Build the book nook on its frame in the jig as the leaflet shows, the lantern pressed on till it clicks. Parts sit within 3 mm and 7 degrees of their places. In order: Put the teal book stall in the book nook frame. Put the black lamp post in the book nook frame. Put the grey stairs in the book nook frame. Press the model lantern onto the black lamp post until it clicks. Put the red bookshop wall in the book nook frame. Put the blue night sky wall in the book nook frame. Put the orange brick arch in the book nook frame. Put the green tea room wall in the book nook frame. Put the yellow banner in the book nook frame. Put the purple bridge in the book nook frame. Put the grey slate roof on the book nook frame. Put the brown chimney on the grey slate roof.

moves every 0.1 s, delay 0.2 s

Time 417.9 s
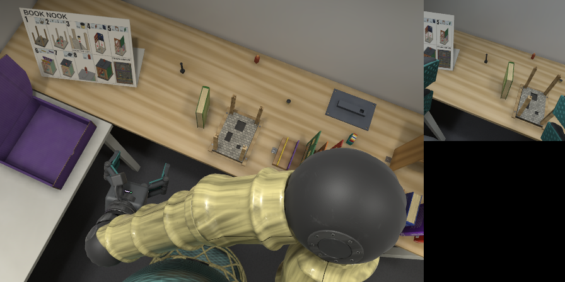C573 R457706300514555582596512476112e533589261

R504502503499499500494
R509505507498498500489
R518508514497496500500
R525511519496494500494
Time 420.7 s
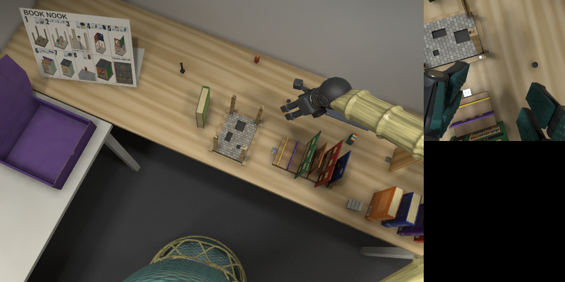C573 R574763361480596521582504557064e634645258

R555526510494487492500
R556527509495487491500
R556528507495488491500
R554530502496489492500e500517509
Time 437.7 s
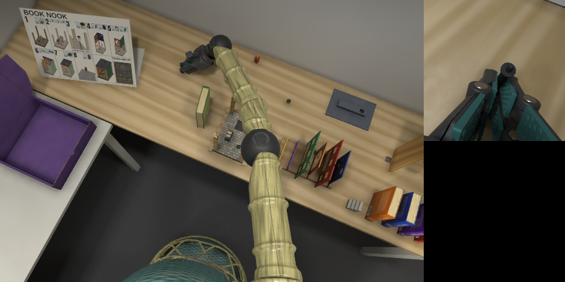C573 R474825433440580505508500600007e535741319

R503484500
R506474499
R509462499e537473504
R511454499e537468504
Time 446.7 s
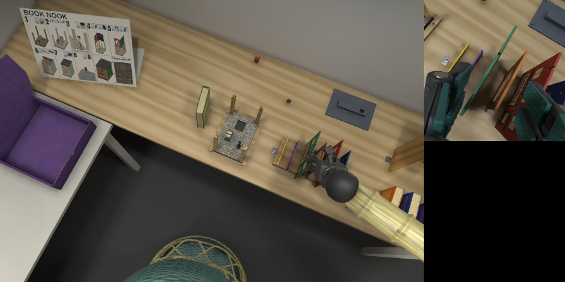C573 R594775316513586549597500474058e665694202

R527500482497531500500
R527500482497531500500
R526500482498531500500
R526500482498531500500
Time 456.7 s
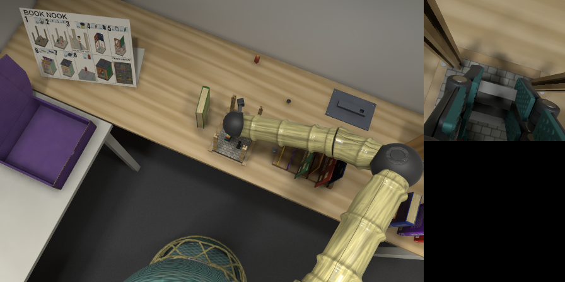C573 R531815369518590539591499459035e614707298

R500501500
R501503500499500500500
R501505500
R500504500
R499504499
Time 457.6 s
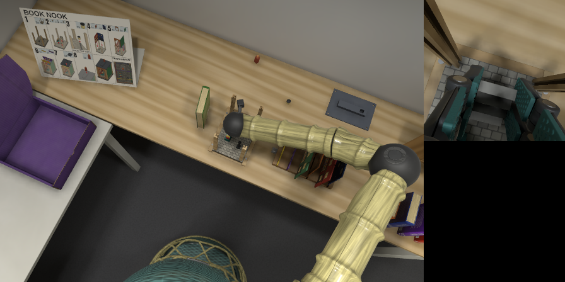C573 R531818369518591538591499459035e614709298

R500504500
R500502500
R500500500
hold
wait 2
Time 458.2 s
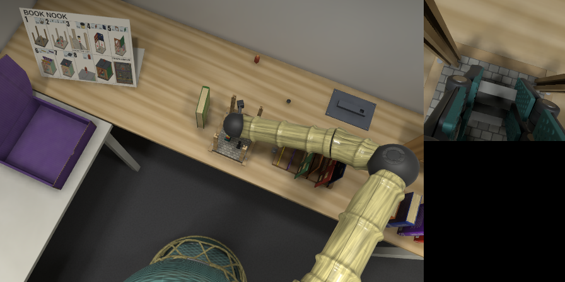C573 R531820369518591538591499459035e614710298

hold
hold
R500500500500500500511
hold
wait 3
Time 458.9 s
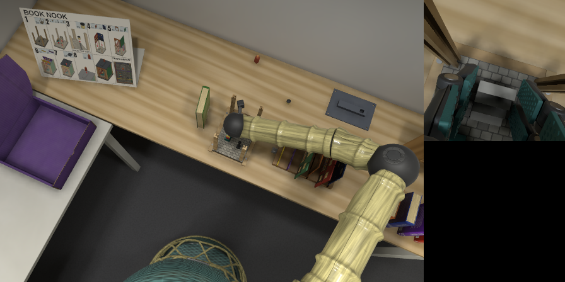C573 R531820369518591538591499459046e614710298

hold
R501495502
R502490506
R504481511
R506473516
R509464522
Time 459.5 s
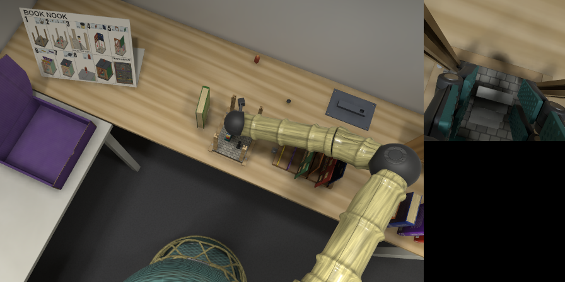C573 R532817371518591538591499460046e614709298

R510459525
R512455528500499500500
R513456528500498500497
R515463525501495500500
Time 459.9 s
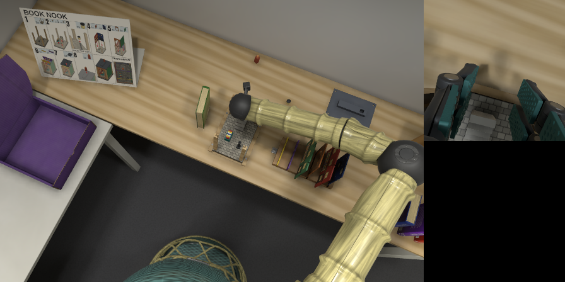C573 R536799382518591538592499460046e615697297

R517474520502491500500
R518487514503486500500e516496486
R520497510504482499500e520503483
R522505506505479499500
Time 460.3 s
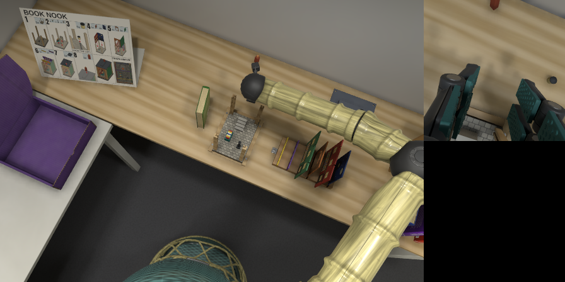C573 R543787391512590542596500473043e620690293

R523511503506477500500
R523515501506475500497
R523515501506475501500
R523515501505475502500
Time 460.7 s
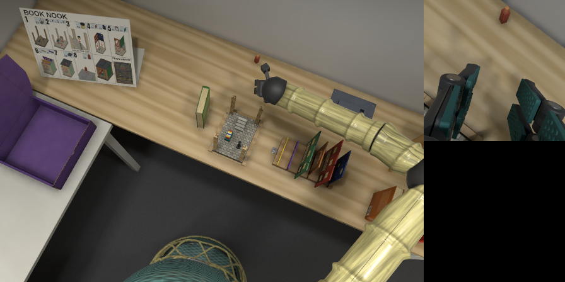C573 R553791393497586550600500506040e630693283

R522516501505475502500
R519513501505478502500e510500488
R518512501504481502500
R516509501503483502500
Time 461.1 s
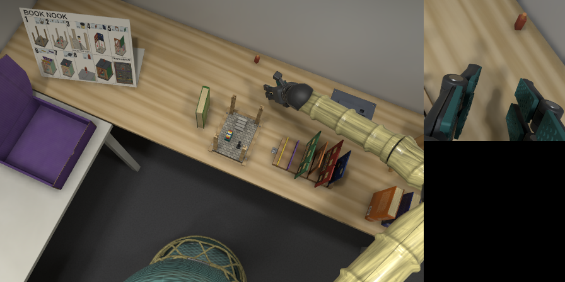C573 R563797393477582552591500541040e637695276

R515510501503483502500
R515510501504484502500
R516511501503484502500e514549479
R517511501503482503500
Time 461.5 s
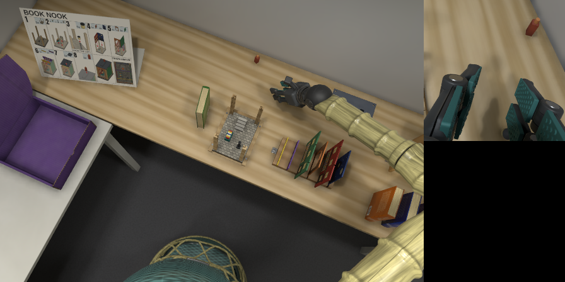C573 R569802394462579548578500562040e641703271

R518512500503480503500
R520512501503479504500
R520514501503477504500
R520516500503477505500
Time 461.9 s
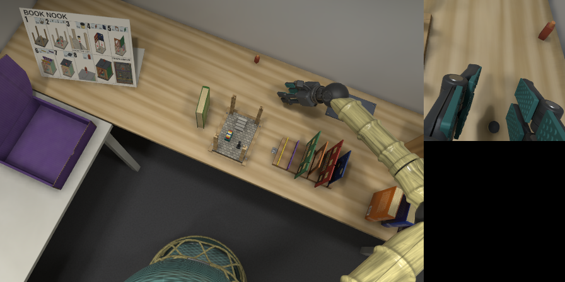C573 R577806394446575537558501582040e643723265

R519518500503478505500e484534508
R516519500502482504500e482528512
R511517500501486502500
R506513500501491501500
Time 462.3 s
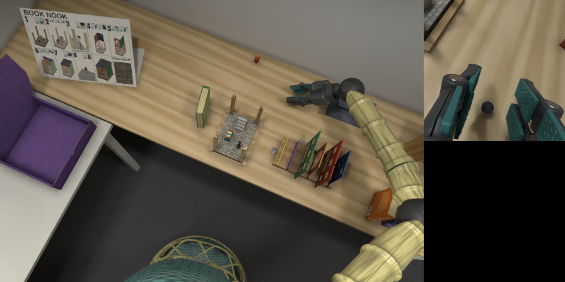C573 R585813394432570522532501595040e639734267

R504510500501495500500
R501507500
hold
hold
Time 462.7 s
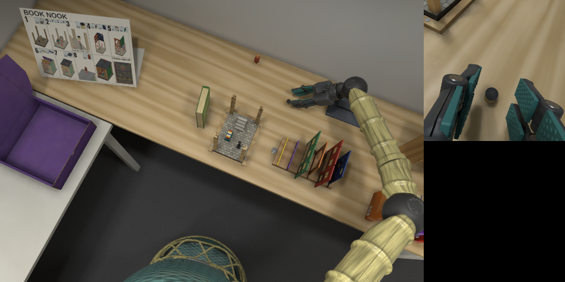C573 R588818394429569515520500598040e633741271

hold
Re497497502
R498501501
R495504501
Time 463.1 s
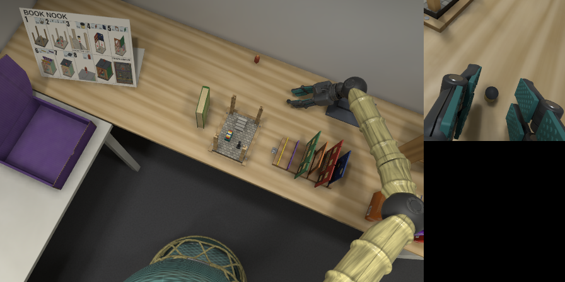C573 R588819394429569515520500598040e633741271

R490509501
R489509503
R487511503
R488511503
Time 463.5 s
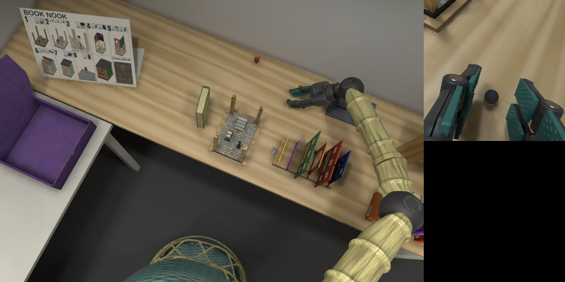C573 R585822395429569515520500598040e631742273

R490508502
R493505501
hold
hold
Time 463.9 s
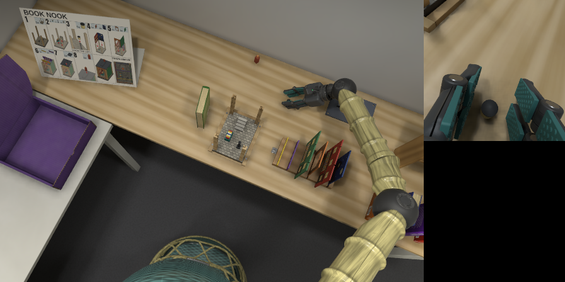C573 R581825396429569515520500598040e628744275

R500499500500500500460
hold
R499500500
hold
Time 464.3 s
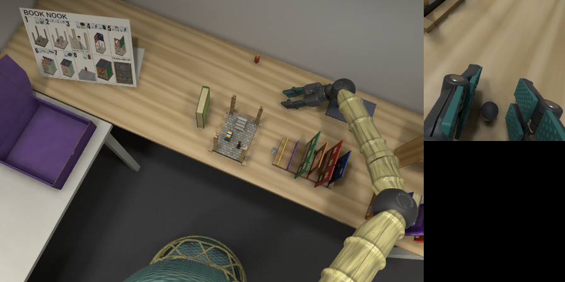C573 R581825396429569515520500598022e628744275

hold
hold
R499497499
R498494497
R495488491
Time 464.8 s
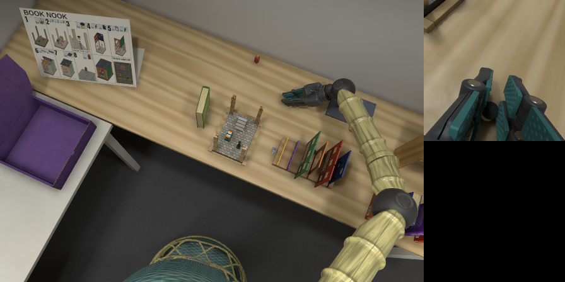C573 R580825396429569515520500598016e628744275

R491482484
R486476474500499500500
R481472466
R478471459500498501500
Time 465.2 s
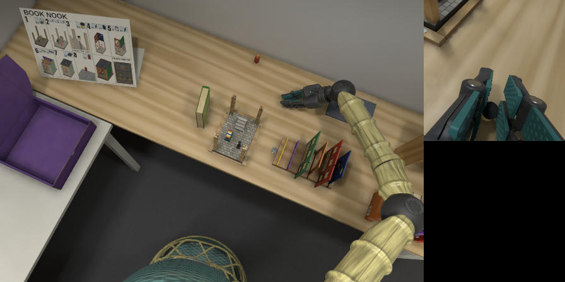C573 R577818389429569515520500598016e635739268

R477471456
R476470455499498501500
R475470454499498501500
R475470454
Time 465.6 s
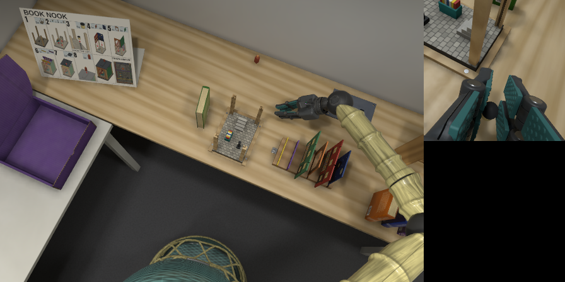C573 R567806371429569514519500598016e647731255

R475471455499498501500
R473475458
R470480464500498501500
R464490474500498500500
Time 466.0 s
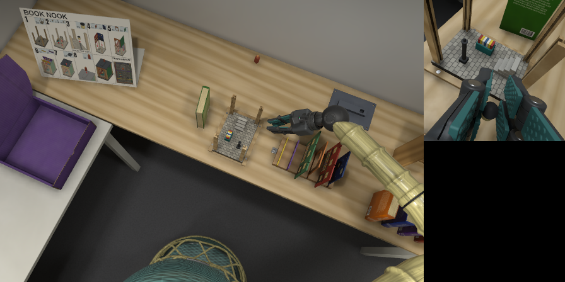C573 R556794352429569513517500598016e654723243

R459499484
R455509494
R456516501
R463517504
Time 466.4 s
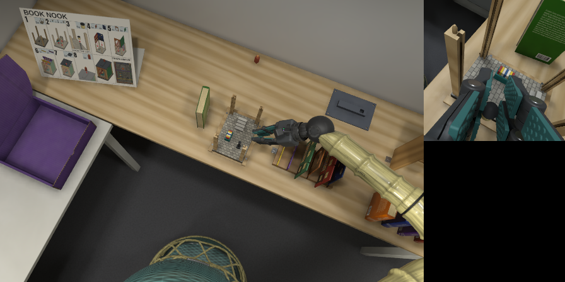C573 R539793344429569511516500599016e652722247

R473516503500500501500
R485512501
R494507501
hold
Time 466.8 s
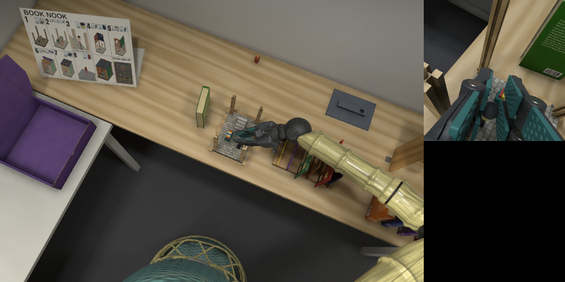C573 R527800345428568511515501599016e648726254

R499501500
hold
hold
R500500500
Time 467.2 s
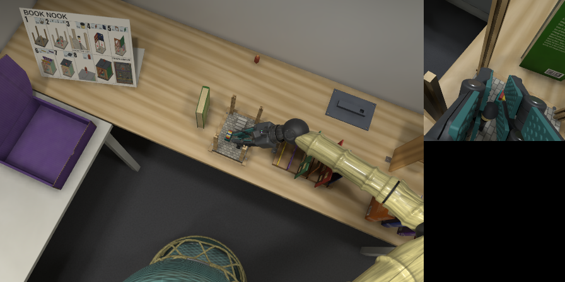C573 R526801345428568511516500599016e647727256

R500502501
R500504501500499499500
R500504500
R500504500
R499504500
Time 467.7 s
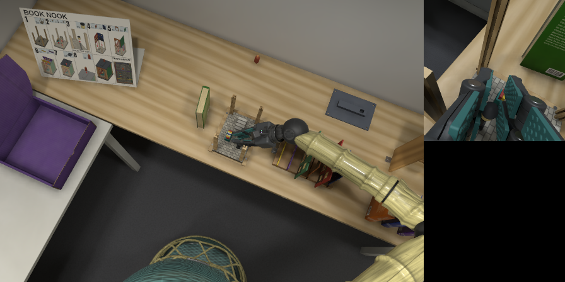C573 R526802346428569510515500599016e647727256

R499504500
R500504500
R500504499
R499504499
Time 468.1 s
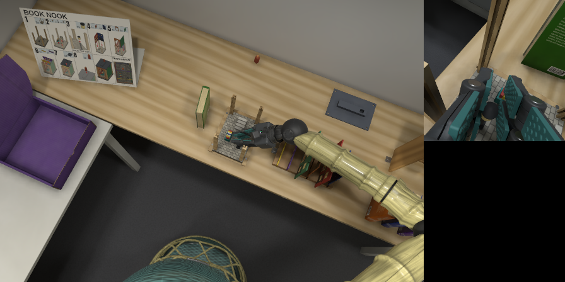C573 R527804346428569510515500599016e646728256

R499504500
hold
hold
R500504500
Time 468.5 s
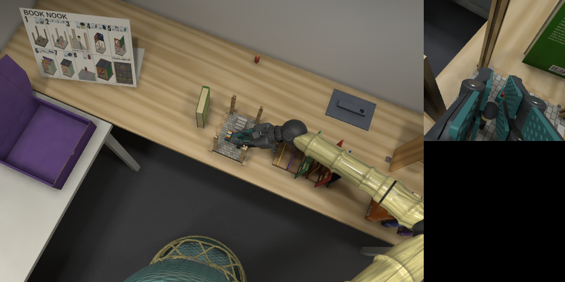C573 R526805346428569511515500599016e646729257

R500506500
R500508499
R500510500
R500509500
hold
R499506500
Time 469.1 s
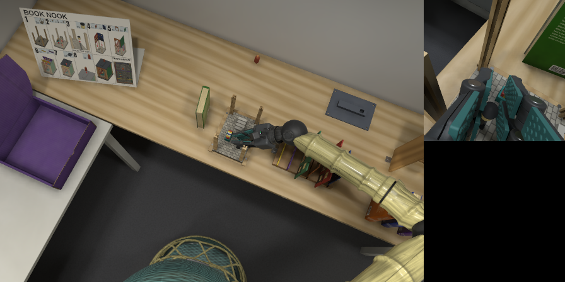C573 R527805346428569511515500599016e646729256

R499503500
R499500500
R499497500
hold
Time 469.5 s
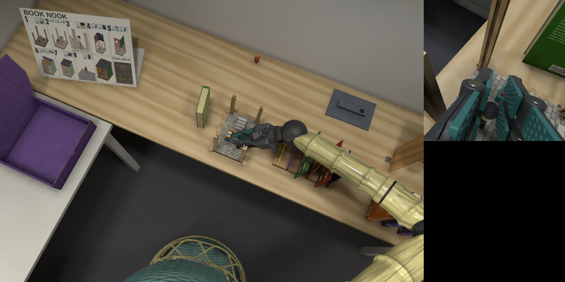C573 R526805346428569511515500599016e646729256

R500498500
hold
hold
R499501500
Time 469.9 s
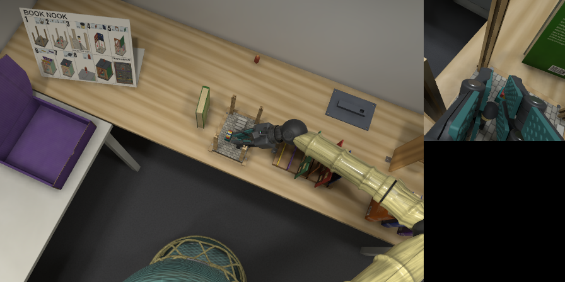C573 R527805346428569511515500599016e646728256

R499503500500500500511
hold
hold
hold
hold
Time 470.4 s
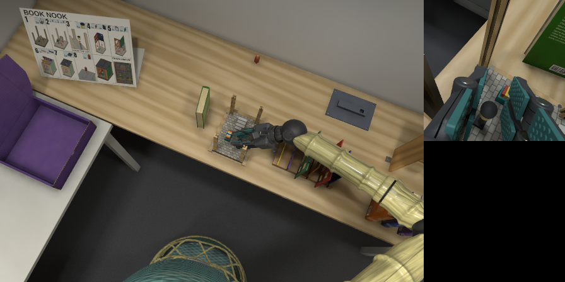C573 R526805346428569510515500599027e646729257

hold
R502495499
R505488499
R509478498
R512469497
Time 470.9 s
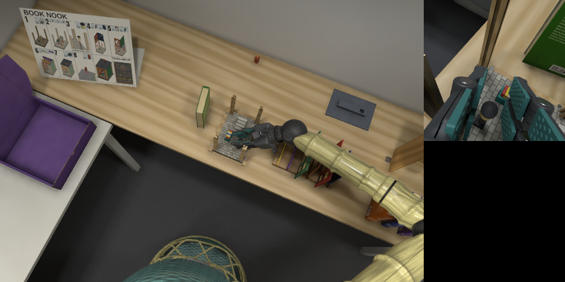C573 R527804346428569511515500599027e647727256

R517459497500501500500
R521455496499503500497
R524459495499506498500
R526466493499510497500
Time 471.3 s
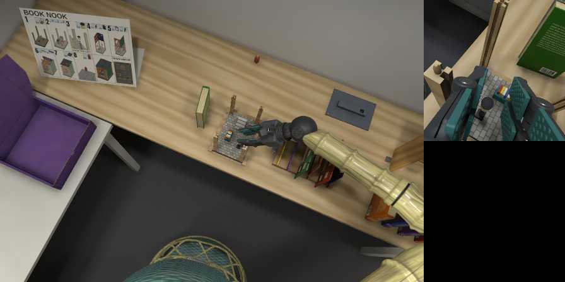C573 R533789344428569512516500599027e652719249

R529477493498515495500e515479469
R531486492497518494500
R532494491496522493500
R533498491496524493496
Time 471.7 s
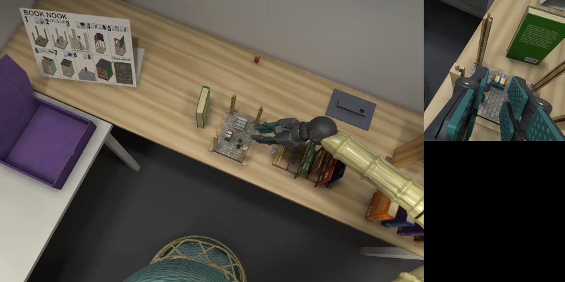C573 R544777342434572521531501595024e657711239

R533500490495525493500
R533500490494525493500
R533500490493525493500
R533501490493525493500e505497483
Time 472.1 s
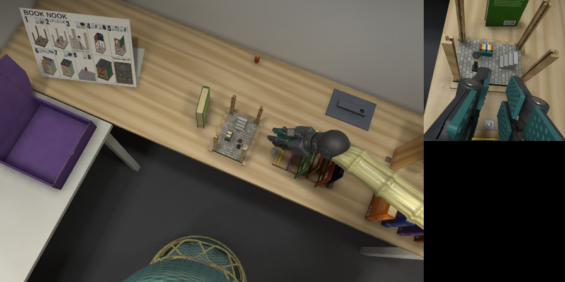C573 R558776338452580536561501579020e661703227

R534501490492525494500e504499485
R533501489492525495500e503498487
R533500489492525496500e501496490
R533501489491525497500e502498490
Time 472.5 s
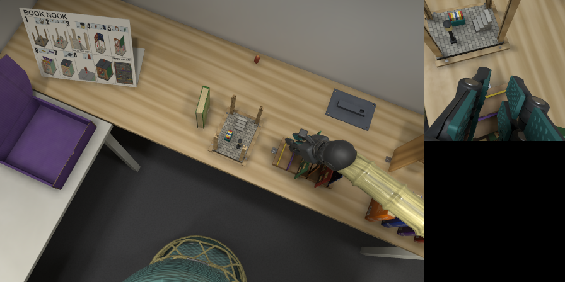C573 R575776332476588541588502547020e663701217

R533500489490525498500
R534500489490525498500
R533500490490525499500
R532501490490525500500
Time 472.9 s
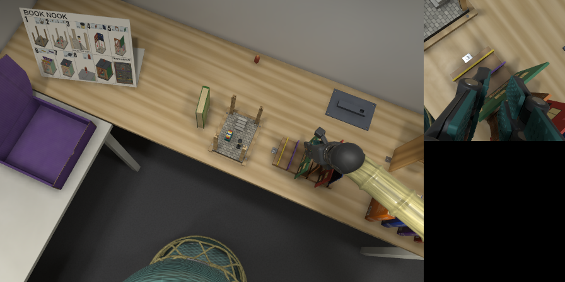C573 R588776328492593536599502516020e664700213

R530502490491523500500
R527505491492521500500
R522508493493517501500
R516509495495512501500
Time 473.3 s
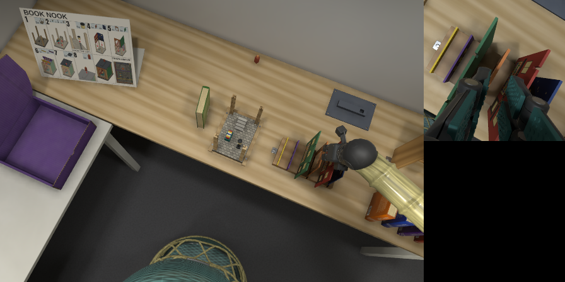C573 R603777323504597523597502475020e664698210

R509508497497508500500
R504507498498504500500
hold
R500501500
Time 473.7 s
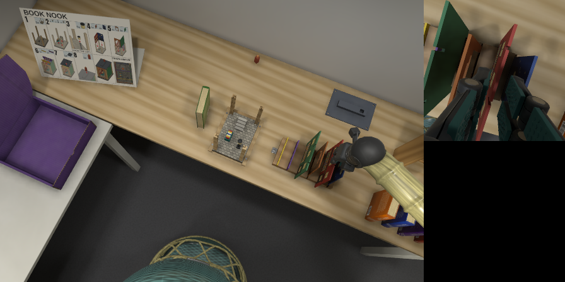C573 R609780321506598516591501460020e664699209

hold
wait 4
R498499501
hold
hold
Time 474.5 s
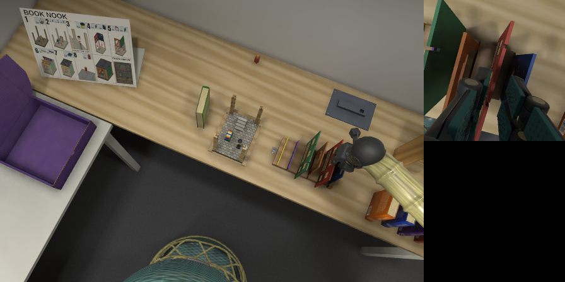C573 R610781320506599516591501459020e664699210

hold
R500502500
R500506500
R499511502
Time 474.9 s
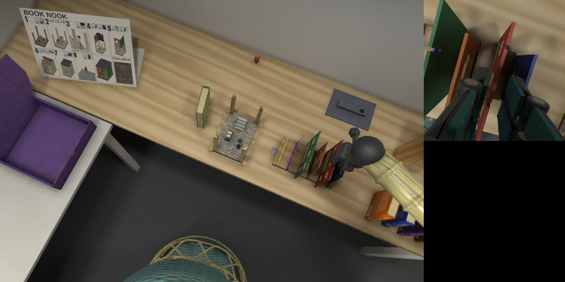C573 R609781321506599516591501459020e664699210

R499514503500500499500e500507506
R499516502
R499516502
R499511502
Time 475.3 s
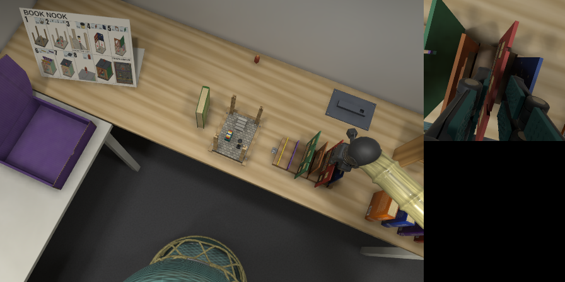C573 R609786322507599516591500459020e664700211

R499508501
R499504500
hold
hold
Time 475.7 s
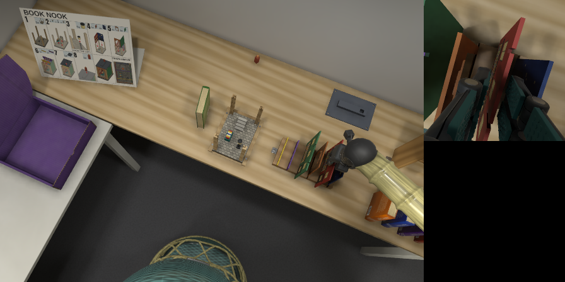C573 R609791322507599516591500459020e664702213

R500499500500501499480
hold
R499500500500500500500
R499500500
hold
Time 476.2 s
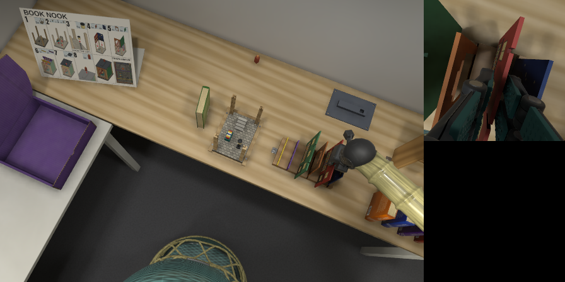C573 R609791322508598516591500459004e664702214

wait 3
R499498500
R499494500
R499486500
R499478500
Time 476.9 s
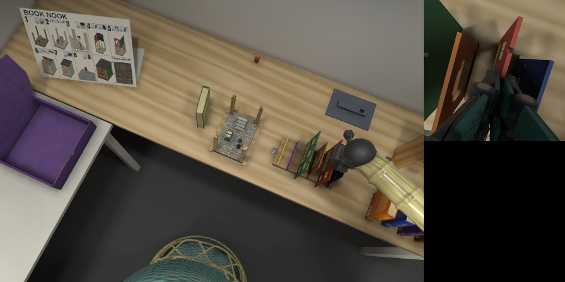C573 R609791322507599516591500459003e664702213

R499467500
R500458501
R500448501e500489495
R499442501e500487495
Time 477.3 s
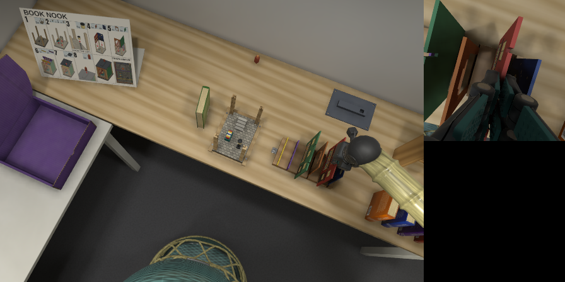C573 R609782322507598516591500459003e664699212

R498440501499499499500e500485498
R497442502499497499500
R493450504500493500500
R488460506500489500500
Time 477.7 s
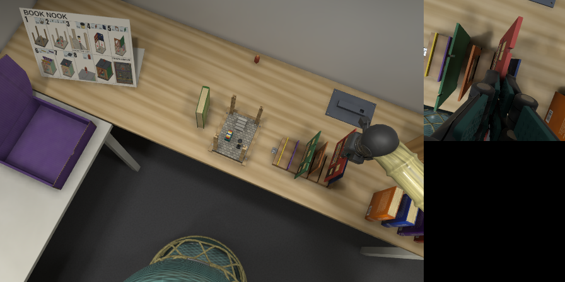C573 R609755323507598516592499460003e664692210

R482473508499484500500
R477484510499480500500
R473493512500477499500
R471497512501474500500
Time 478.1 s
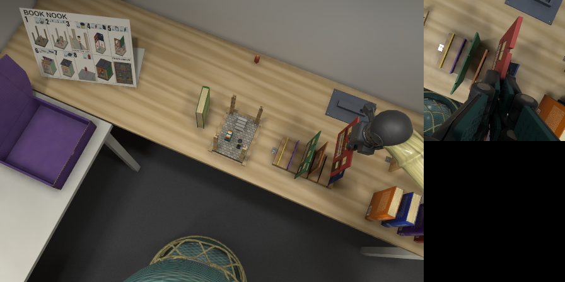C573 R603740325504599516598499479003e663687215

R470499511500473500500e496500521
R470499511500473500500e495502523
R470500512500473500500
R471500512500474501500
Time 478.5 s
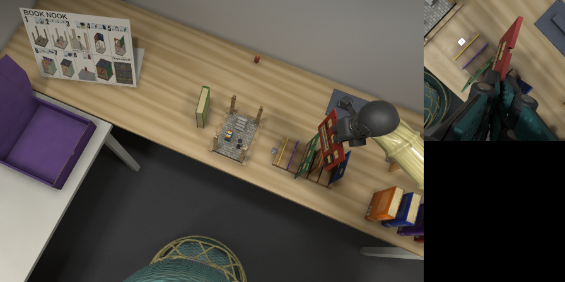C573 R591739330498599516599499517003e661686224

R471499512500474500500
R471499512500473500500
R470500512500473500500
R470500512500473500500
